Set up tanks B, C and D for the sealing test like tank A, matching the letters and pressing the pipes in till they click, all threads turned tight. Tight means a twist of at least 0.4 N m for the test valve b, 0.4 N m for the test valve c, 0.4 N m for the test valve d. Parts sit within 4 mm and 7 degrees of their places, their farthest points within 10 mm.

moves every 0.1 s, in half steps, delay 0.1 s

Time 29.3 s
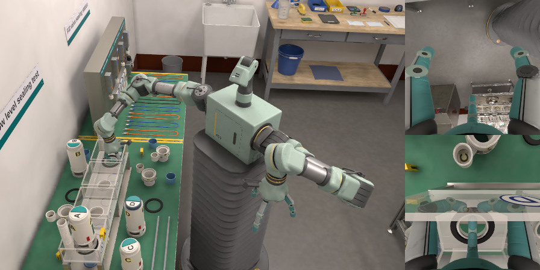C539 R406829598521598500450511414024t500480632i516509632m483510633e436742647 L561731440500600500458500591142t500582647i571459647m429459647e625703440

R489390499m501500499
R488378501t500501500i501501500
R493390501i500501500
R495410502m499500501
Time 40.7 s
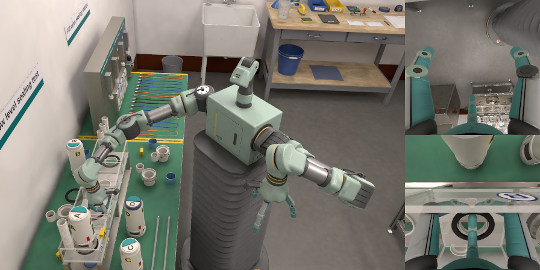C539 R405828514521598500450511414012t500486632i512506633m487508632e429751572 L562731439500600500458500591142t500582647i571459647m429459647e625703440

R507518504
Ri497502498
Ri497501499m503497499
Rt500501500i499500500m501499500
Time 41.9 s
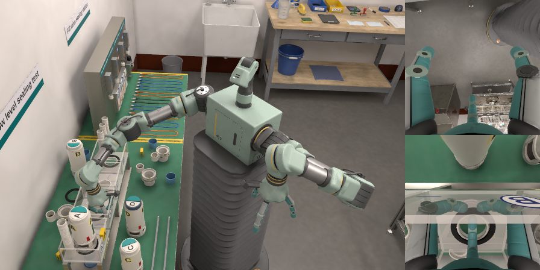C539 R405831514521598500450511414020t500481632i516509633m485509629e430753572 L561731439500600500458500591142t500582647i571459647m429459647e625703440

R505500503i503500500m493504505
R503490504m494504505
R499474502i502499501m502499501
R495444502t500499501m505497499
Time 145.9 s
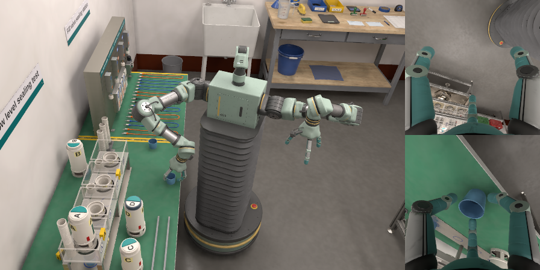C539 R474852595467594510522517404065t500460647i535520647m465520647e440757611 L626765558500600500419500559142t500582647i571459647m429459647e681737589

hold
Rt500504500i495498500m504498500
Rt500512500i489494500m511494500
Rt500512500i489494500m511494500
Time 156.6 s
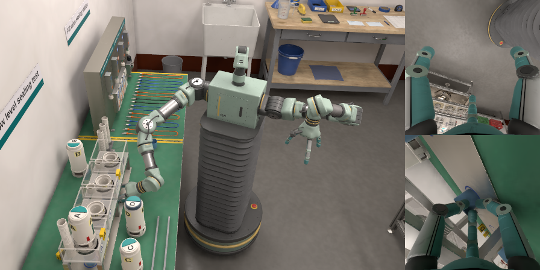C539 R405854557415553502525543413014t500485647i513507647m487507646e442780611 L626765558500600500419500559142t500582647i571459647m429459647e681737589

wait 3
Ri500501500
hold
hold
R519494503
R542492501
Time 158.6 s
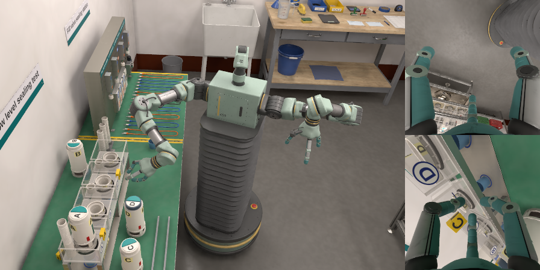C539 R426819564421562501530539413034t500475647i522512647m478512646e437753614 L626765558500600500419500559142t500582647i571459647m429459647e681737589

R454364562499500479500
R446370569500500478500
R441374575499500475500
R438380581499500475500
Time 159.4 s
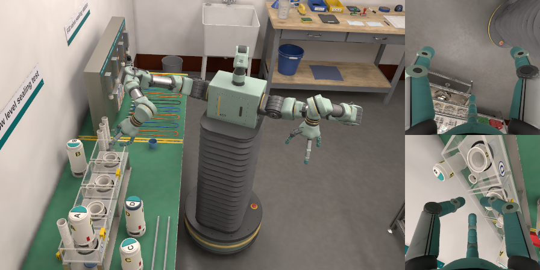C539 R409781585439579500539530413034t500475647i522512647m478512646e422733649 L626765558500600500419500559142t500582647i571459647m429459647e681737589

R442404578499500475500e490492576
R451422565499500479500
R469448543500500487500
hold
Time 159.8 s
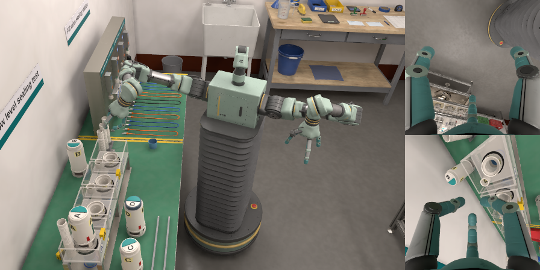C539 R400767597450587500542524413034t500475647i522512647m478512646e420732663 L626765558500600500419500559142t500582647i571459647m429459647e681737589

hold
R500494504
hold
hold
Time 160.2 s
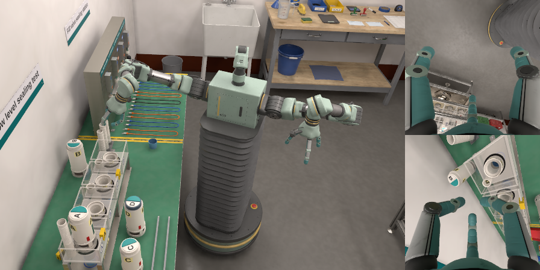C539 R399765598452588501543524413034t500475647i522512647m478512646e420731666 L626765558500600500419500559142t500582647i571459647m429459647e681737589

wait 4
R504498502
hold
hold
hold
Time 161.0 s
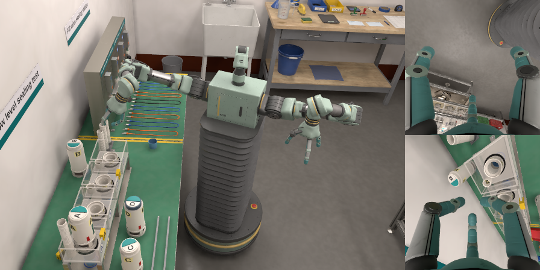C539 R399765598452588501542524413034t500475647i522512647m478512646e420731666 L626765558500600500419500559142t500582647i571459647m429459647e681737589

hold
B501500500
B506500502
B513501504
B520502507
B526502509
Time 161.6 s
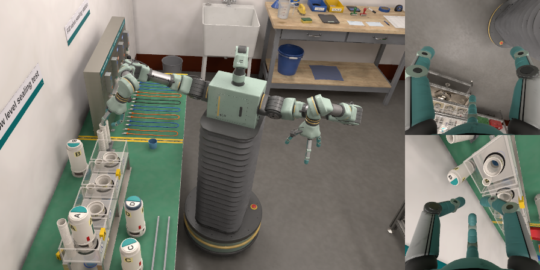C539 R399765595452588500543524413034t500475647i522512647m478512646e419731660 L626765556500600499419500558142t500582647i571459647m429459647e680737585

B532503511
B538503512
B544504514
B549504516
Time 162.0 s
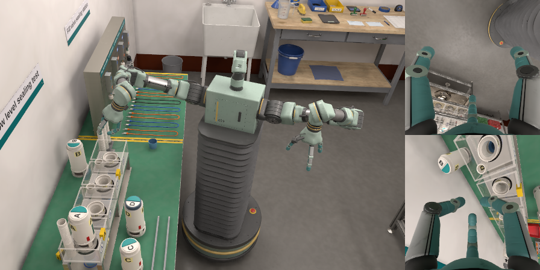C539 R398765578452588499545524414034t500475647i522512647m478512646e416731646 L625765546500600500417500556142t500582647i571459647m429459647e679737578

R499498502 B552505517
B555505518
B558505519
B561505520
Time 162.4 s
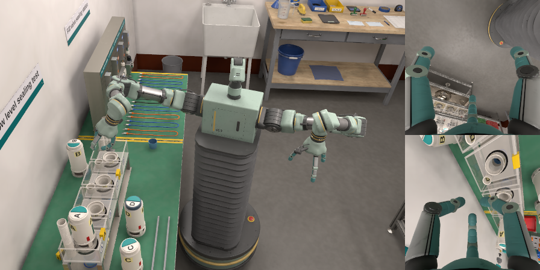C539 R396765551452588497549524417034t500475647i522512647m478512646e411731619 L625765529500600500415500552142t500582647i571459647m429459647e678737564

B562506521
B562506521
B562506521
B561505520
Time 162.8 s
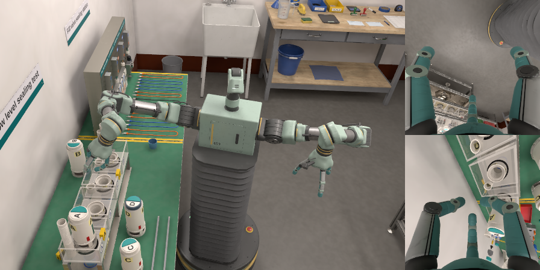C539 R396765517452588494554524420034t500475647i522512647m478512646e407731586 L626765508500600500412500547142t500582647i571459647m429459647e677737547

B559505519
B555505518
B552505517
B548505516
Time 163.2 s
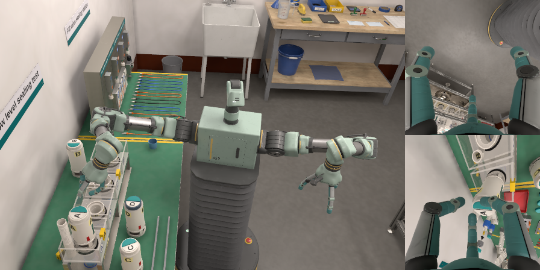C539 R398765484453588492559524423034t500475647i522512647m478512646e406731555 L629765489500600500409500542142t500582647i571459647m429459647e677737530

B544504515
B538503513
B533502511
B526502508
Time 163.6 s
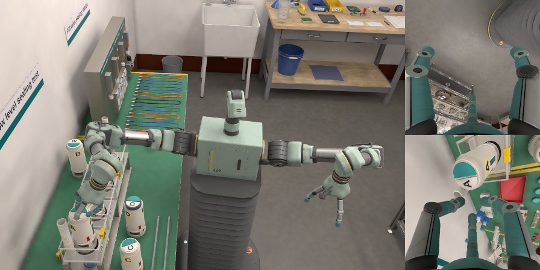C539 R402765459453588490562524425034t500475647i522512647m478512646e405731530 L631765474500600500408500538142t500582647i571459647m429459647e678737517

B520502506
B513501504
hold
hold
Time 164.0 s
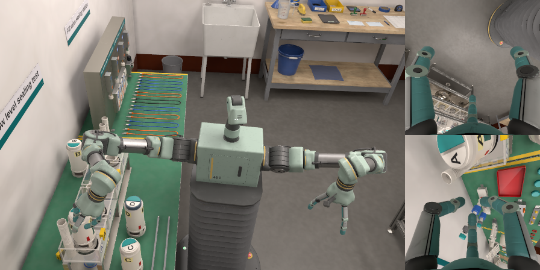C539 R403765448453588489563524427034t500475647i522512647m478512646e406731519 L632765467500600500407500536142t500582647i571459647m429459647e678737511

hold
hold
hold
hold
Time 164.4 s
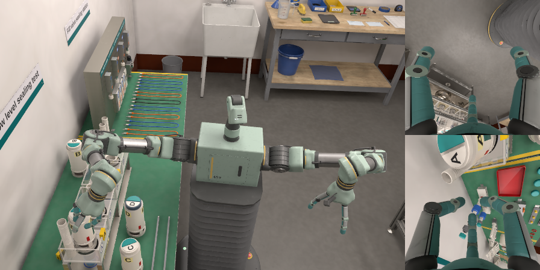C539 R403765449453588488563524427034t500475647i522512647m478512646e406731519 L633765468500600499407500536142t500582647i571459647m429459647e678737511

R480506487500500496500
R457516475497500492500
R425530459495502484500
R401542449491502478500
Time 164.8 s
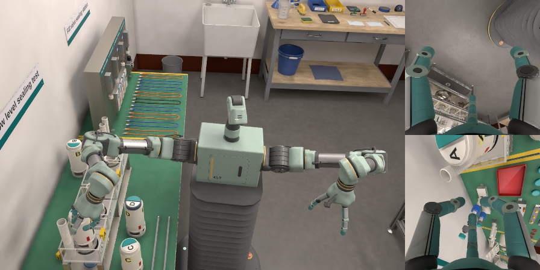C539 R401766446454588488564523427034t500475647i522512647m478512646e406732518 L633765467500600500407500536142t500582647i571459647m429459647e678737511

R384552446490504472500
R377562454490504468500
R375572471487504464500
R378582491484504460500
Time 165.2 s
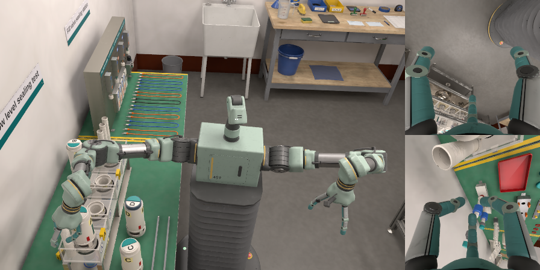C539 R386773438467593486565512425034t500475647i522512647m478512646e405740513 L632765467500600500407500536142t500582647i571459647m429459647e678737511

R384590514483504460500
R393598532481504459500
R408604551482504461500
R424610564484504462500
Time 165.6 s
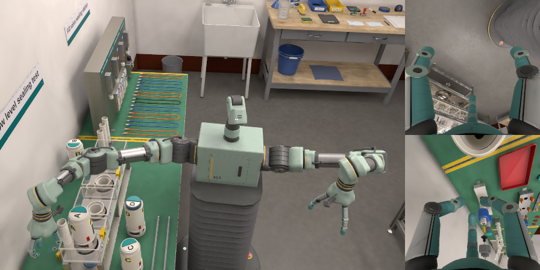C539 R369787437488597479564492423034t500475647i522512647m478512646e404748512 L632765467500600500407500536142t500582647i571459647m429459647e678737511

R445614575483504467500
R460616581486504470500
R474616586486502475500
R484616588488502476500
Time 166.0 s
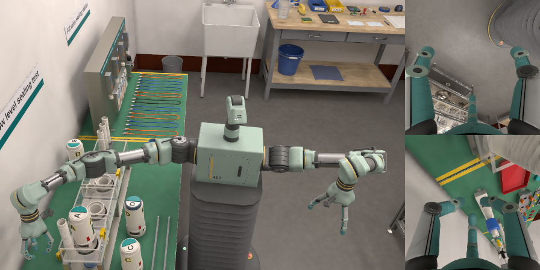C539 R359805447506596472559474424034t500475647i522512647m478512646e401757517 L632765467500600500407500536142t500582647i571459647m429459647e678737511

R492616590489502478500
R498614591490502481500
R503612594491502482500
R508606594492502485500
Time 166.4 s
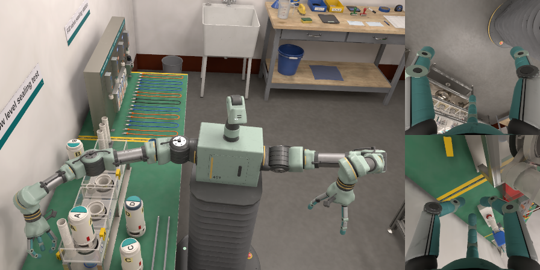C539 R357823460517592466554462425034t500475647i522512647m478512646e397766529 L632765467500600500407500536142t500582647i571459647m429459647e678737511

R510590584494502486500
R510568568495502488500
R507544547
R505524530
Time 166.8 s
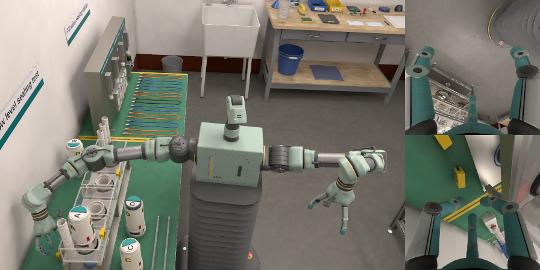C539 R358839472524589462550455426034t500475647i522512647m478512646e395770540 L632765467500600500407500536142t500582647i571459647m429459647e678737511

R503512515
R503504508498500499500
R503500504
hold
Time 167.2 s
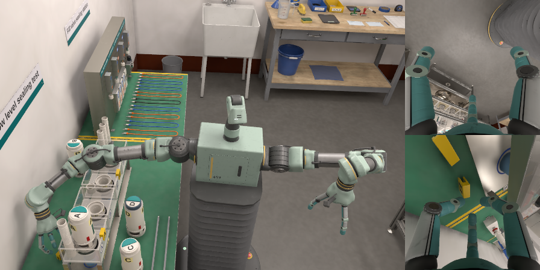C539 R358842476526589461549454426034t500475647i522512647m478512646e395770542 L632765467500600500407500536142t500582647i571459647m429459647e678737511

R504496502500500500500
hold
hold
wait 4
R504496500
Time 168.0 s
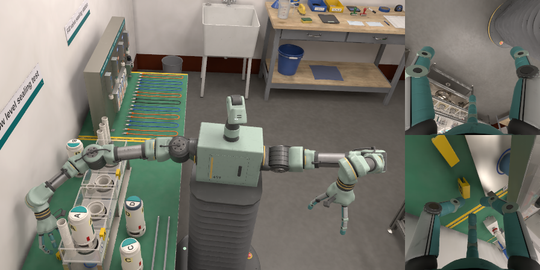C539 R358842476526588461549453426034t500475647i522512647m478512646e395770542 L632765467500600500407500536142t500582647i571459647m429459647e678737511

hold
hold
R502496501
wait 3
R503516504
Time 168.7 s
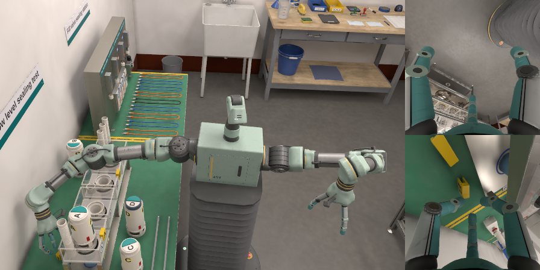C539 R358842476526588461549453426034t500475647i522512647m478512646e395770542 L632765467500600500407500536142t500582647i571459647m429459647e678737511

R502538505500498500500
R502554505
R503556504
R501542503
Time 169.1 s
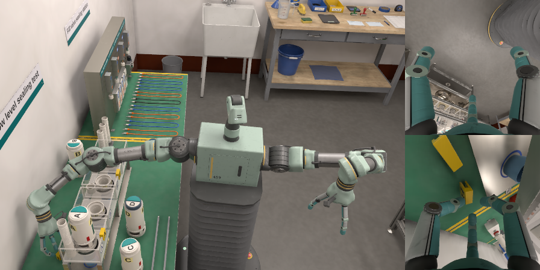C539 R359848476526588461549453427034t500475647i522512647m478512646e396772540 L632765467500600500407500536142t500582647i571459647m429459647e678737511

R502528501
R501512503
hold
hold
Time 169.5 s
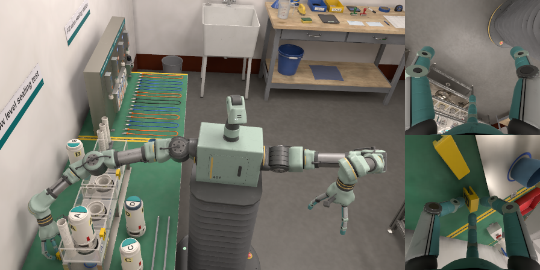C539 R358853476526588461549453427034t500475647i522512647m478512646e396776538 L632765467500600500407500536142t500582647i571459647m429459647e678737511

Rt500504500i496498500m503499500
Rt500505500m504498500
Rt500505500i496498500
Rt500505500i496498500m504498500
Rt500505500i496498500m504498500
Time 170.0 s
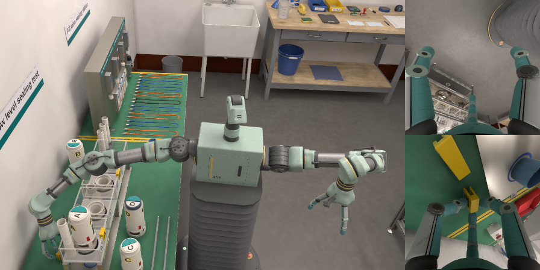C539 R358853476526588461549453427025t500480647i518510647m482511646e396776538 L632765467500600500407500536142t500582647i571459647m429459647e678737511

Rt500505500i496497500m504498500
Rt500500499i500499500m504498500
Rt500499499m504498500
Rm504497500
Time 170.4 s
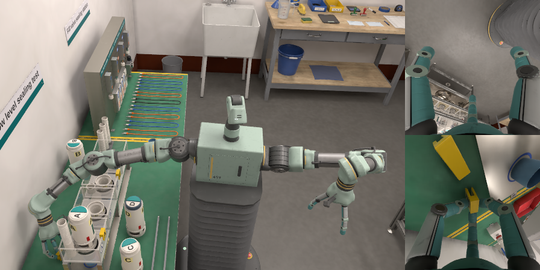C539 R358853476526588461549453427019t500483647i516510647m486509647e396776538 L632765467500600500407500536142t500582647i571459647m429459647e678737511

Rt500501500i498499499m501499500
Rt500504498i493496497m504497497
Rt500504499i494497498m503498498
Ri495497498m503498498
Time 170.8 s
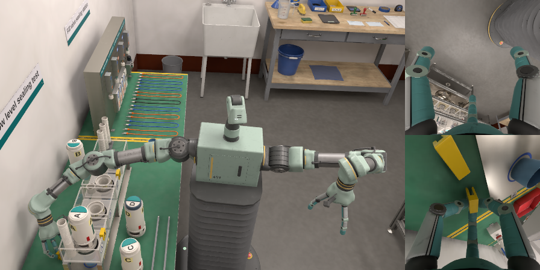C539 R358853476526588461549453427016t500483646i515509646m488507646e396776538 L632765467500600500407500536142t500582647i571459647m429459647e678737511

Rt500504499i495497498m504498498
Rt500505498i494496497m505498497
hold
hold
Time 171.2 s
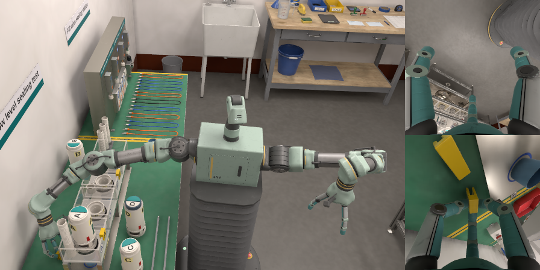C539 R358853476526588461549453427015t500484646i514509646m488507645e396776538 L632765467500600500407500536142t500582647i571459647m429459647e678737511

R504482502t500505498i494495497
R503462504
R504424509500498500500i493495497
R506390519
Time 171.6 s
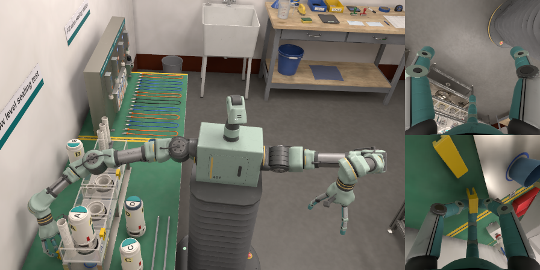C539 R359850476526588462549453427015t500484646i514508646m489506645e396775539 L632765467500600500407500536142t500582647i571459647m429459647e678737511

R510364528499496502500t500506497i493495496
R511350535501496503500m505497498
R514346539501494503500
R516344542503492504500t500506497i492494496
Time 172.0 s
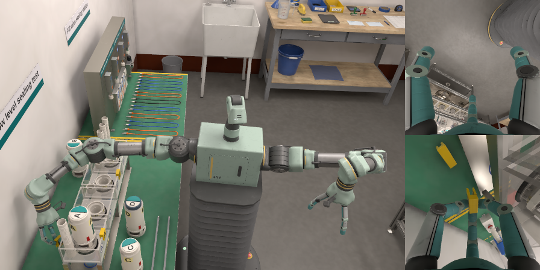C539 R360831480526589462551454428014t500484646i514508646m489506645e395766548 L632765467500600500407500536142t500582647i571459647m429459647e678737511

R522348550503492504500t500507497m506497497
R529354558503490504500
R544368572503486506500
R561386586504482509500
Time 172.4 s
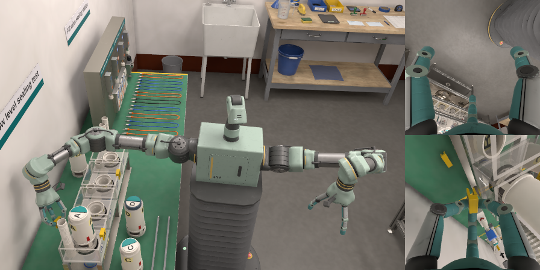C539 R363808487526590464555456429014t500484646i514508646m489506645e395759558 L632765467500600500407500536142t500582647i571459647m429459647e678737511

R584414595507476513500 L503498504
R602440598507474513500
R621464592507472513500
R634478585506470514500e548474612
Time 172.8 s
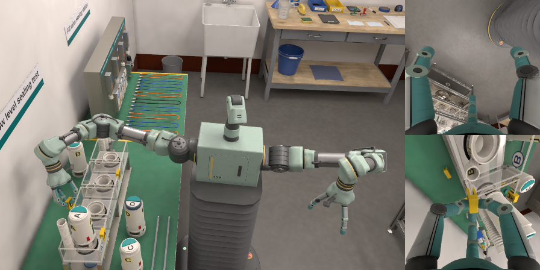C539 R375795501523592470566462435014t500484646i514508646m489506645e399753574 L632765467500600500407500536142t500582647i571459647m429459647e678737511

R645490568506470514500e545480595
R650494549506470514500e538486574
R653500527505472512500e527490548
R643502511503476511500
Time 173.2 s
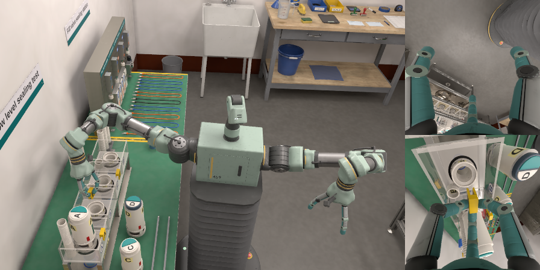C539 R396793512519595476578470445014t500484646i514508646m489506645e406749590 L632765467500600500407500536142t500582647i571459647m429459647e678737511

R607516502i492493495m505498498
R566528498501490503500
R531532500
R512524502
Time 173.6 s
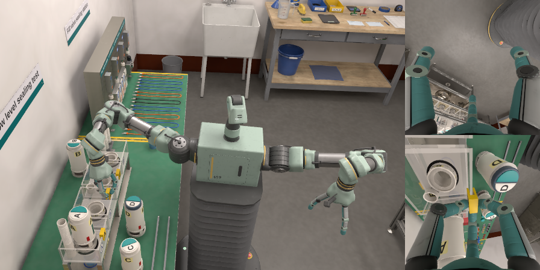C539 R412796512517596479584475451014t500484646i514508646m489506645e408748594 L633765467500600500407500536142t500582647i571459647m429459647e678737511

R504514502
hold
hold
R502498501
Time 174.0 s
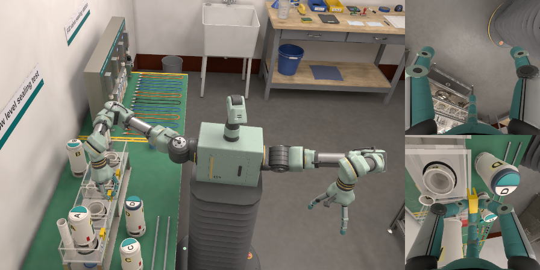C539 R412799513518596479584474452014t500484646i514508646m489506645e408749594 L632765467500600500407500536142t500582647i571459647m429459647e678737511

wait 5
R499498502
hold
hold
hold
R502502501503500504500
R501506498504502505500
R501512498508504506500
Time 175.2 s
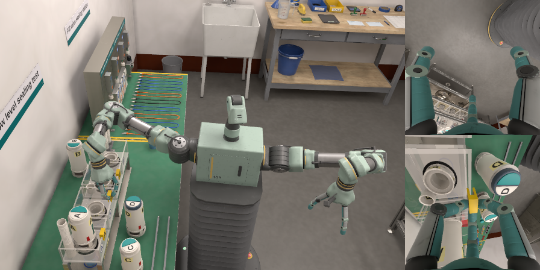C539 R412799512517596480584475452014t500484646i514508646m489506645e408749594 L632765467500600500407500536142t500582647i571459647m429459647e678737511

R501516498
R501520498505502503500
R502522501504502502500
R502524501
